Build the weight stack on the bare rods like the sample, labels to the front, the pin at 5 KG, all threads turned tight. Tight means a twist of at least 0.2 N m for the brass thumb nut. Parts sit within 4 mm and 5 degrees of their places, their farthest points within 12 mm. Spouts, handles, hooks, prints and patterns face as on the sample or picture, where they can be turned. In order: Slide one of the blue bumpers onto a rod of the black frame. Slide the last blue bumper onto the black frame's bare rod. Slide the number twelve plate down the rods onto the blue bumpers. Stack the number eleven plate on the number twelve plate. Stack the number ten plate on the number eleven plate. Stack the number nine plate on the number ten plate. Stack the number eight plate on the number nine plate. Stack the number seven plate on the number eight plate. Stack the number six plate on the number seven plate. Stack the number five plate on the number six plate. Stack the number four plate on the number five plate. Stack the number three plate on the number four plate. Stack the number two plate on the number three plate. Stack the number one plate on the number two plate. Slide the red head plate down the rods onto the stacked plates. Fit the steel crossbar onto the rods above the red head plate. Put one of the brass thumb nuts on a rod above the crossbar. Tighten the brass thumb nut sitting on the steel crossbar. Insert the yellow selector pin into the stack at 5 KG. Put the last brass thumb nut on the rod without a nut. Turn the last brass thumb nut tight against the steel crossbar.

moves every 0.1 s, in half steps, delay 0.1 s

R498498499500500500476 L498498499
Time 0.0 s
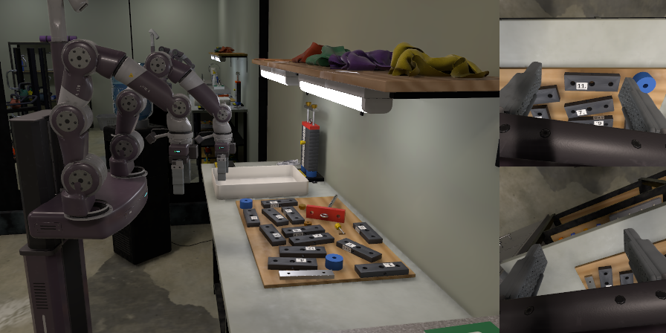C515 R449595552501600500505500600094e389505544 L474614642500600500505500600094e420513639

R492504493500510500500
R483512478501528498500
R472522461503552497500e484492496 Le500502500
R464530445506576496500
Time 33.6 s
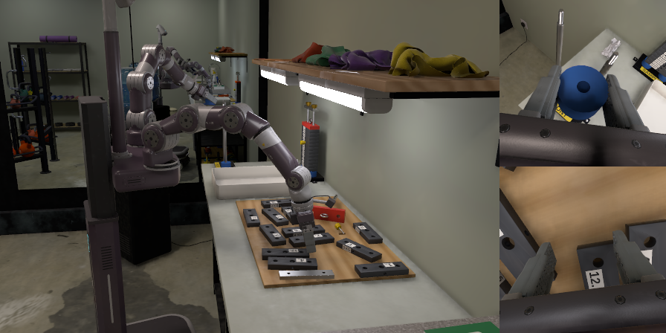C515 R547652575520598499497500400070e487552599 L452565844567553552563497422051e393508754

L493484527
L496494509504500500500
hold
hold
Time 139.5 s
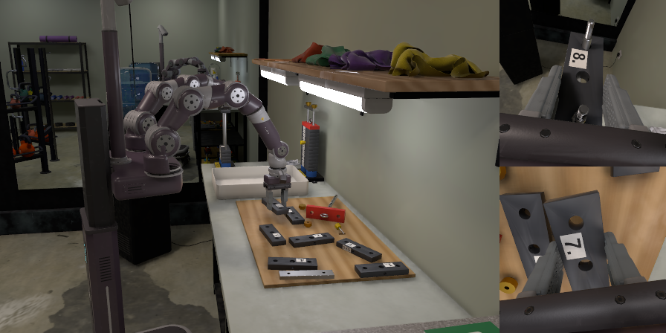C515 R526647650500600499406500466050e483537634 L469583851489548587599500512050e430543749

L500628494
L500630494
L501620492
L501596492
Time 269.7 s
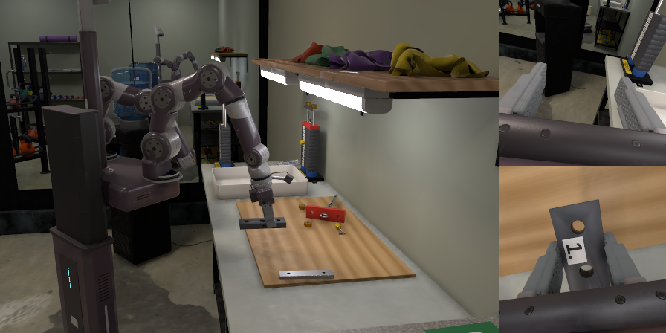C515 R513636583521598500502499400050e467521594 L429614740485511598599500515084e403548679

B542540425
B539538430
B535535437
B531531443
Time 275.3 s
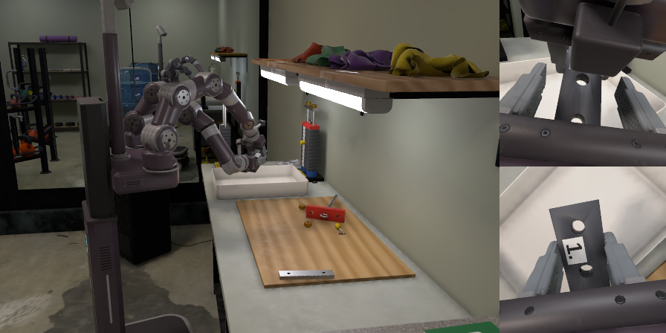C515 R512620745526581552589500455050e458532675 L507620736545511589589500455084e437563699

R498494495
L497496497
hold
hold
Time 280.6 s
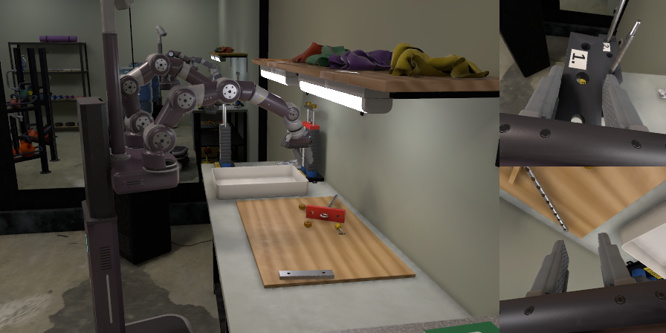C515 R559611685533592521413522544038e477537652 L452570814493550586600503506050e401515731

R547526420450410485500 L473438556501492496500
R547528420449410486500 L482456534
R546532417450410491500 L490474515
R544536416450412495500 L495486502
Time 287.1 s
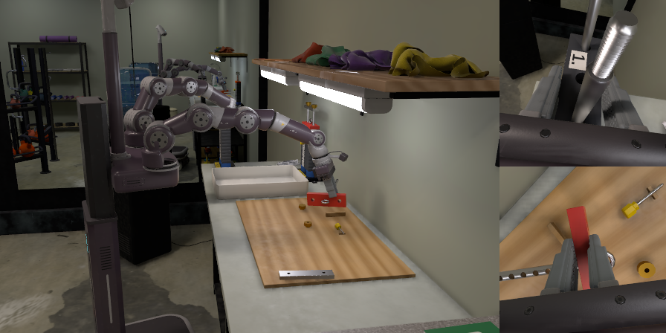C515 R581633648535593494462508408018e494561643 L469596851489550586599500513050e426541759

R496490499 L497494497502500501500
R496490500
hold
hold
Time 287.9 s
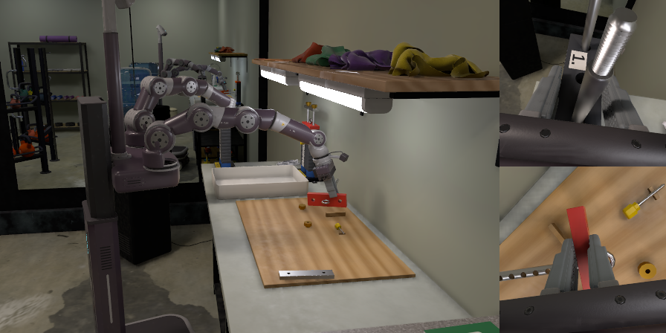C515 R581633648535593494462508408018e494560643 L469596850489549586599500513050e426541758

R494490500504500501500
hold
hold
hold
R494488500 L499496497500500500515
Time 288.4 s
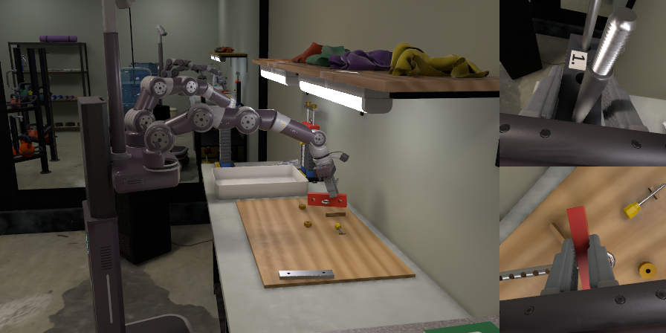C515 R581633648534594495462509408018e494561642 L469596850489549586599500513050e426541758

R493488502 L500502500496498500500
R493488502
L497504497
R495488502 L498494478
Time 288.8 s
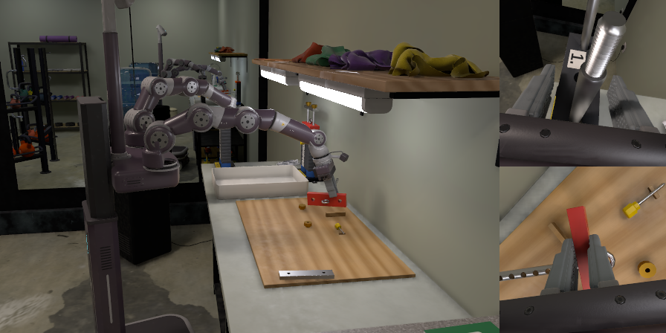C515 R581633648534594495462509408018e494561643 L469596850488551585599501514065e427541759

L500486451
R493488502 L505478416500502500500
R492486503503498499500 L509478390500504504519
R489476517501494498500 L511492375503512519500
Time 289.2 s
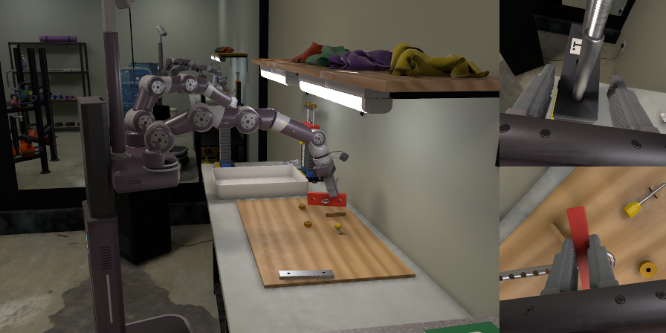C515 R581633649535594495463509408018e494560643 L471593838489551585599501512065e425534749

R483462536501490498500 L511512371508522535500
R473444567500484500500 L512528371511532548500
R461430592500478500500 L515534375513536555500
R453422608499472497500 L520534374516536556500
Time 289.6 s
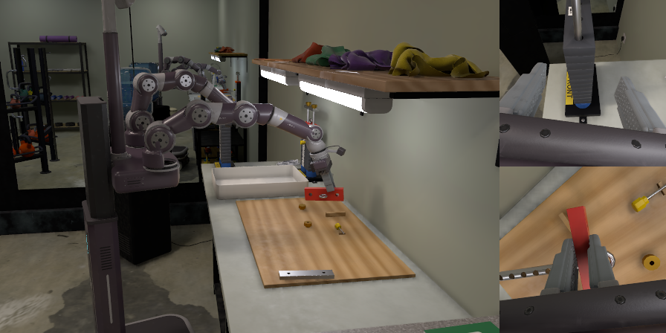C515 R577626658536593497472508404018e490551648 L475596810492542590596528495084e426533735

R444426613500470496500 L524530374520534553500
R439432616500468496500 L529526372523534550500
R433438615499468497500 L534524371526534549500
R428444611499466497500 L538522371526532547500
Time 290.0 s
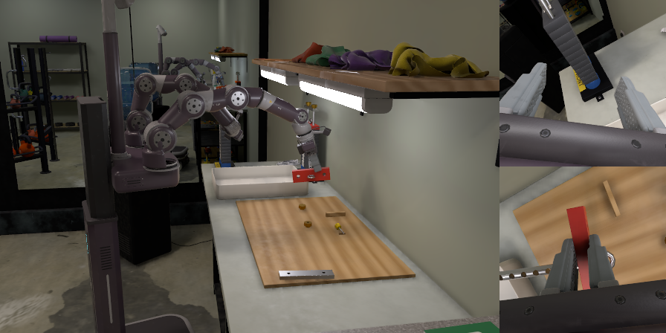C515 R566613682539592504494506400018e480538658 L482602783503527596575563480084e432539721

R421448611500466496500 L541518370528530543500
R415452610500464496500 L542516368530528538500
R408458608499464497500 L541514370532528534500
R401466603499464497500 L544512369532526532500
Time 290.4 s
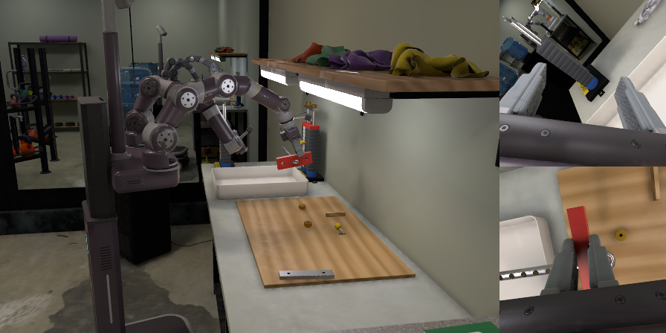C515 R549604705540591512520504402018e468529665 L491606756517510598548586483084e439549705

R399474598500464496500 L544510367533526530500
R398484589500464496500 L542510366534524529500
R400492579499466497500 L540510372533522524500
R421498559501474498500 L545504408529520518500
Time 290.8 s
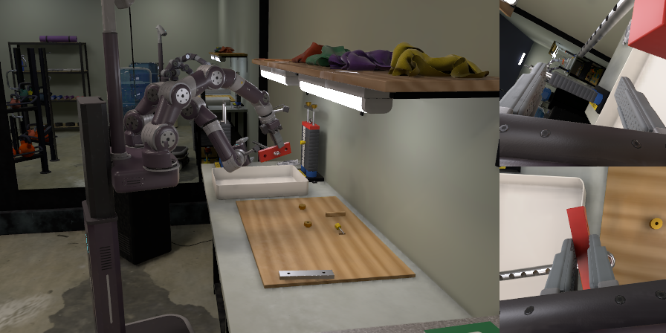C515 R529601725540589521545501411018e457523670 L502609728534493594525597499084e441563690

R444500538501482498500 L548498450525518514500
R471498519500490500500 L538494498516510509500
L523494529
R496492500 L509496525
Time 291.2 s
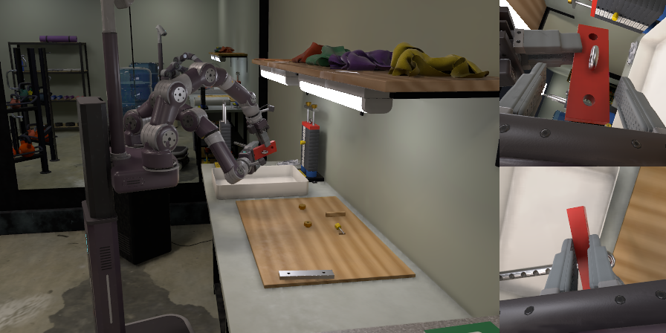C515 R519602732538589525555500417018e454523671 L510608721543482589517598511084e444568690

L501496509500502500500
hold
hold
R494492498499500502500
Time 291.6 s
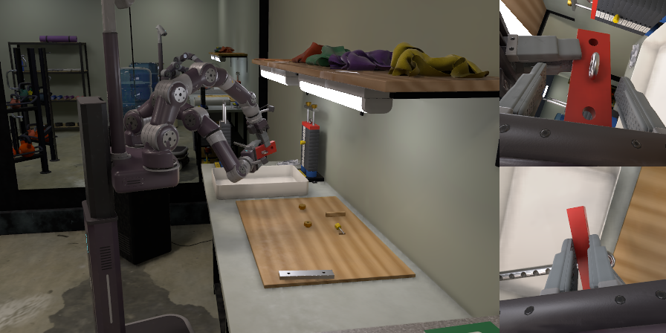C515 R519602732538589525555500416018e454523671 L511608723544482588517598511084e444567690

hold
R496492500 L499500502500500500482
L500504504
L504506506499500497500
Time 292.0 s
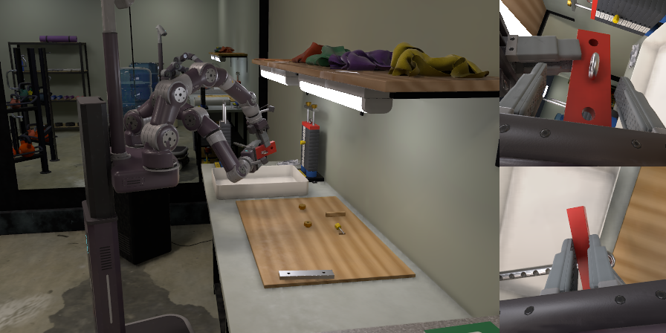C515 R519602732538589525555500416018e454523671 L512609723544483588517598511066e444568691

L506508507
L505504504
L499500502
hold
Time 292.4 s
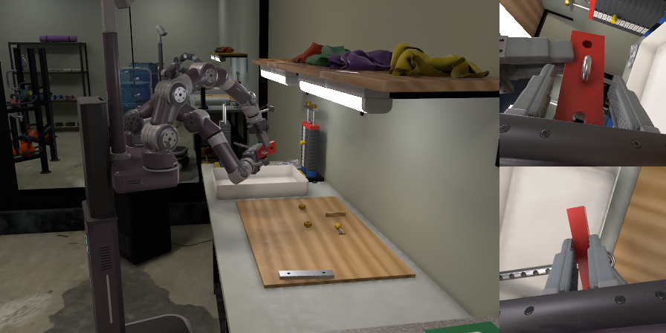C515 R519603732538589525555500416018e454523671 L513610724544483588518598511066e445570691

L496498500500500500460
L496498499500500500460
L498498499500500500460
L498498499500500500490
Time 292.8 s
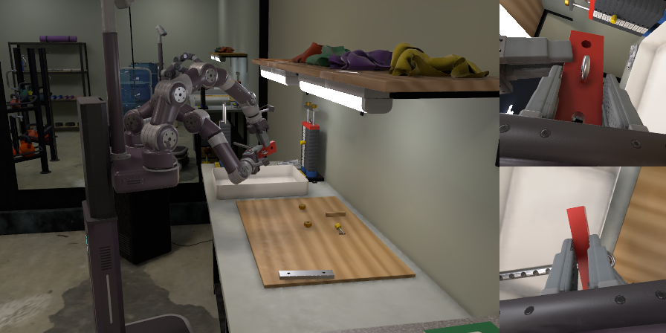C515 R519602732538589525555500417018e454523671 L513610725544483588518598510050e445570691

L496498500500500500490
L496496500500500500490
hold
hold
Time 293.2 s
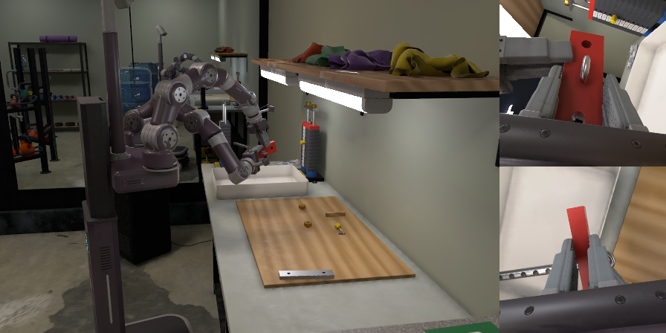C515 R519602732538589525555500417018e454523671 L513610725544483588518598510050e445570691

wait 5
L496496499
hold
hold
R497498501500500500520
hold
R494500498
hold
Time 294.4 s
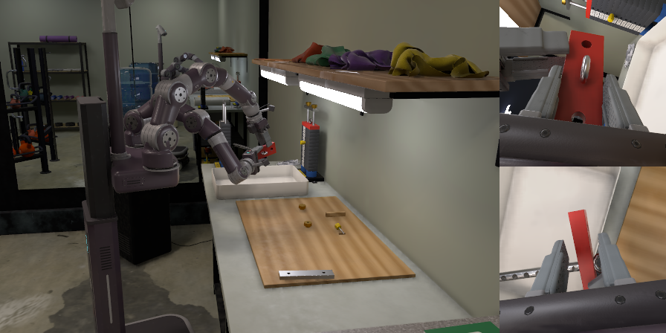C515 R519602732538589525555500417038e454523671 L513611724544485589517598508050e445570691

hold
R496498499
R496484500 L489490500503498497500
R494462500 L476488501500496496500
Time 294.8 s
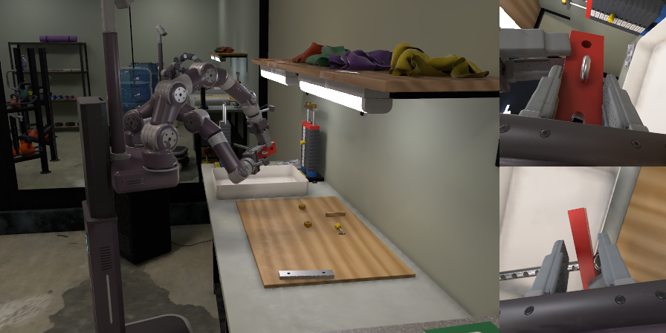C515 R519602732538589525555500417038e454522671 L513611724543485589517598509050e445569691

R495448481506516502514 L459478522492490493500
R497448449514542508500 L444464560484484487500
R502468419522568515500 L434452590480480481500
R506500397526586521500 L426444604478476480500
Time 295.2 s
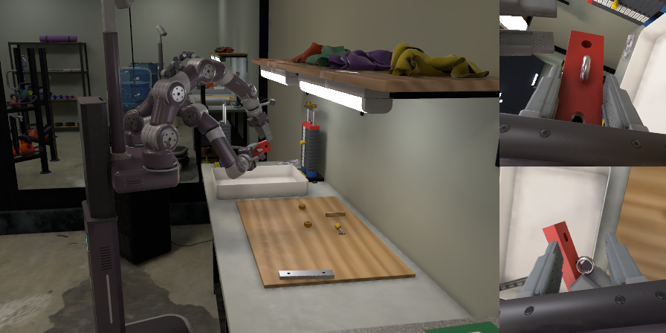C515 R519592725539589523537508407052e450516664 L504607732535493593524597499050e441557696

R509522385530598523500 L424442605477474478500
R509528381530602521500 L423442603475472475500
R507528380531604519500e494500455 L421442600477472471500e480454535
R504526381531604519500e497504475 L420438597478472470500e448434559
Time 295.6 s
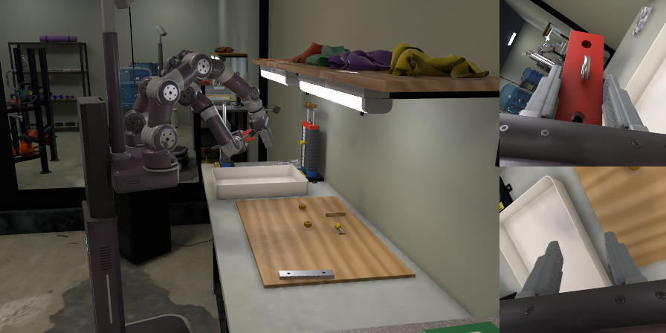C515 R522597701538591517467530411052e449514654 L489597754518509598542589484050e433539708

R504526381529604518500 L423436596477472467500
R503526383530604516500 L426432595478470463500
R503528385531604514500 L428432594481470462500
R503530385529604514500 L433428592481470460500
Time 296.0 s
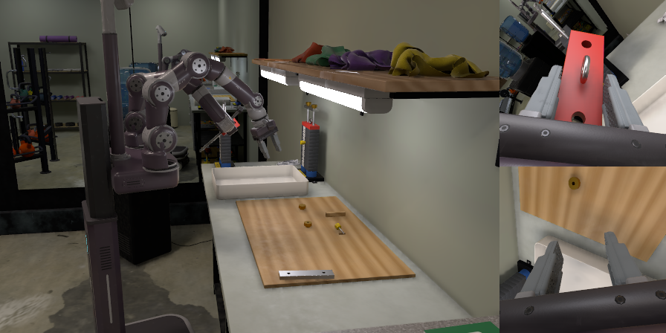C515 R524603677536593511413537468052e449513646 L473585775502526597567571480050e418524720

R505528386530604512500e507506481 L437422589485470457500e450438538
R503528385530606510500e510512465 L441418589488468454500
R503526385529606509500e512514464 L447414589489468452500
R502528387529606509500 L454412589491470453500
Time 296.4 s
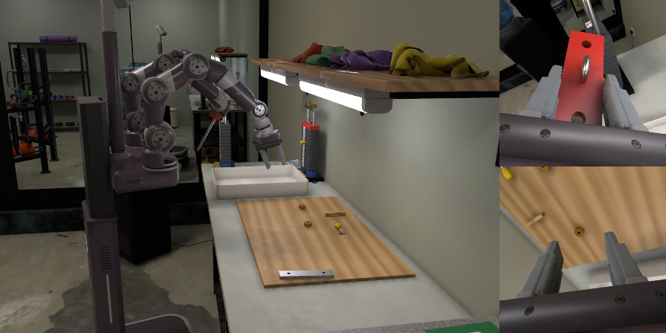C515 R526609653534594506415528545052e451515638 L460571795491541591590543489050e406513727

R503526389529606509500 L462408586495472453500
R503528389527606507500 L466412581498474456500
R503528389527606507500 L473422567501478464500
R502528391528606505500 L483438547502484473500
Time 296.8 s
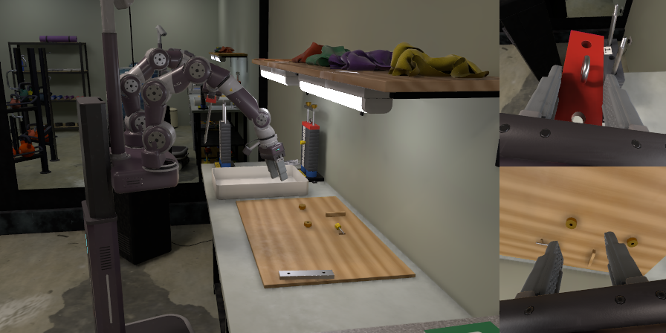C515 R527614630530595502471507595052e456518630 L452555813489550586599511507050e400509731

R502528393526606504500 L490460524504492484500
R503528394526606504500 L494476509505498493500
R503528394526606504500
R503526394526606504500
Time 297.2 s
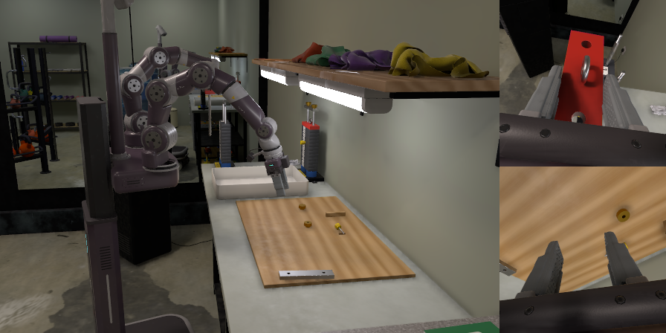C515 R529620608527596500546487588052e462522620 L451549818489551585599501512050e400508732

R505526395525608503500 L500490496
R505528396525608503500
R504528398523608501500
R504526398523608501500
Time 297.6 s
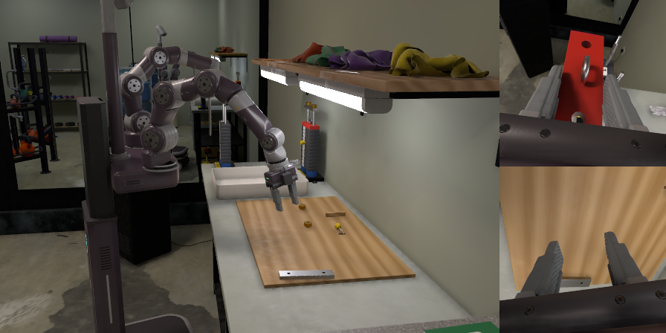C515 R531626587524597500594477527052e467529608 L451549818489551585599501512050e400508732

R506526399523606501500
R508526400523606501500
R508526400523608501500
R508526400523608501500
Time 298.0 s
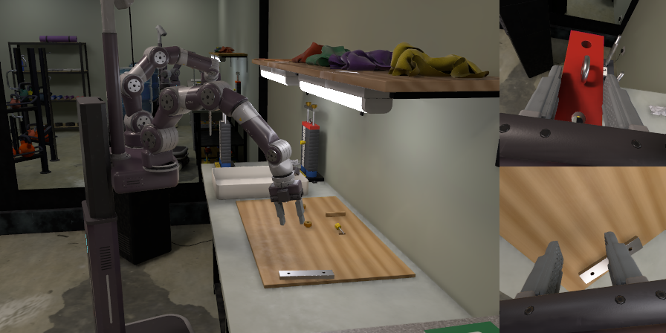C515 R532631569522598500589480458052e471536599 L451549818489551585599501512050e400508732

R509526402522606500500
R511526403522606500500
R507538419518590498500
R502560445512562498500
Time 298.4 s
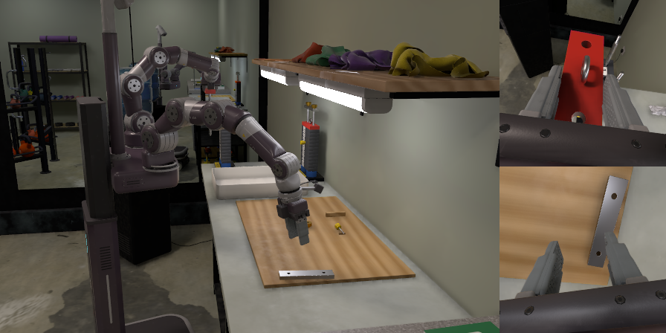C515 R535637546521598500524495403052e475555584 L451549818489551585599501512050e400508732

R501568470505534498500
R501562487
R499542497
hold
